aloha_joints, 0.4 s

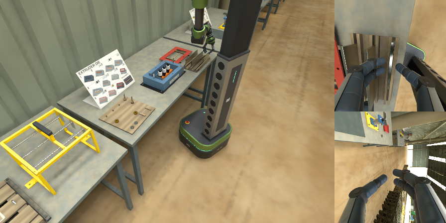R joints 67 -5 135 0 -100 1, 263 -663 1245, 35 -87 -34, 13 -32 94, 12, tips 0 -15 146, 12 14 147, -12 14 146. L joints -57 12 78 34 -98 79, 283 -179 950, 8 3 -100, -94 -34 -8, 22, tips 0 20 145, 12 -19 147, -12 -19 147. Torso joints 833. Base. Camera -912 1248 1846, 58 -45 -68, -61 -79 1
[-0.990, 0.205, 1.367, 0.600, -1.706, 1.384, 0.17, 0.000, 0.020, 0.145, 0.012, -0.019, 0.147, -0.012, -0.019, 0.147, 1.175, -0.090, 2.359, -0.007, -1.746, 0.010, 0.10, 0.000, -0.015, 0.146, 0.012, 0.014, 0.147, -0.012, 0.014, 0.146, 0.833, 0.000, 0.000, 0.000]

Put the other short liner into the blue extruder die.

[-0.988, 0.210, 1.298, 0.597, -1.656, 1.347, 0.17, 0.000, 0.020, 0.146, 0.012, -0.019, 0.147, -0.012, -0.019, 0.147, 1.176, -0.090, 2.358, -0.006, -1.745, 0.010, 0.09, 0.000, -0.015, 0.146, 0.012, 0.014, 0.146, -0.012, 0.014, 0.146, 0.833, 0.000, 0.000, 0.000]
